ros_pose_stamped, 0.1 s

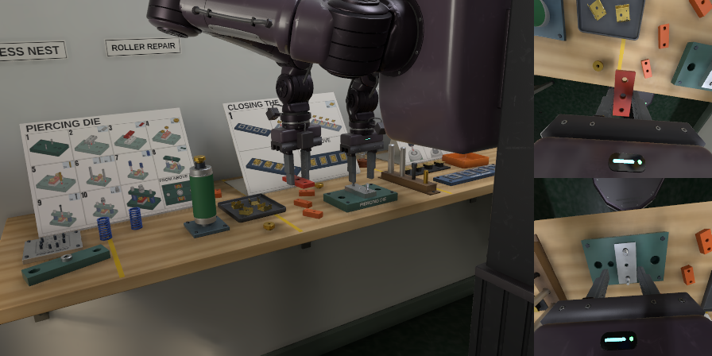R 432 -77 69, 0 0 -100, 0 100 0, 51. L 365 161 121, 0 0 -100, 8 -100 0, 31. Base. Camera -466 633 399, 87 -41 -28, -44 -90 -5
right_pose: {position: {x: 0.4324, y: -0.0769, z: 0.0694}, orientation: {x: 0.002, y: 1.000, z: 0.000, w: 0.000}}
right_gripper: {position: 0.0506}
left_pose: {position: {x: 0.3650, y: 0.1614, z: 0.1211}, orientation: {x: 0.999, y: 0.042, z: -0.001, w: 0.002}}
left_gripper: {position: 0.0314}
base: {forward: 0.0000, left: 0.0000, turn_left: 0.000}

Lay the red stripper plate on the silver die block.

right_pose: {position: {x: 0.4433, y: -0.0974, z: 0.0908}, orientation: {x: 0.001, y: 1.000, z: 0.000, w: 0.000}}
left_pose: {position: {x: 0.3651, y: 0.1611, z: 0.1218}, orientation: {x: 0.999, y: 0.042, z: -0.001, w: 0.001}}
left_gripper: {position: 0.0000}
base: {forward: 0.0002, left: 0.0001, turn_left: 0.000}
